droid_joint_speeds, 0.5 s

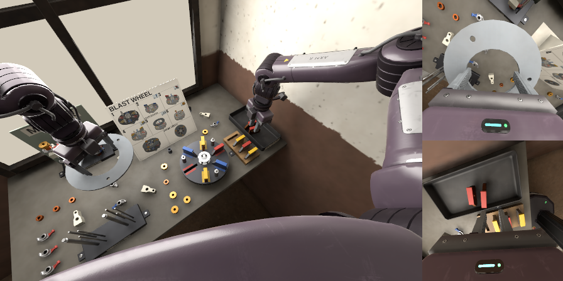R joints 102 39 -130 80 -59 14 -150, 548 -297 897, 0 0 -100, -98 -20 0, 27. L joints 120 54 -129 109 -71 11 15, 457 279 990, 0 0 -100, 81 -59 0, 96. Torso joints 779. Base. Camera 129 -14 1478, 55 -12 -83, -21 -98 0

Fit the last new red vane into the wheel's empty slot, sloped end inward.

[-0.06, 0.00, -0.07, 0.39, 0.16, -0.25, -0.03, 0.75, 0.00, -0.01, 0.00, -0.01, 0.00, 0.01, 0.00, 0.00, -0.001, 0.000, 0.000, 0.000]
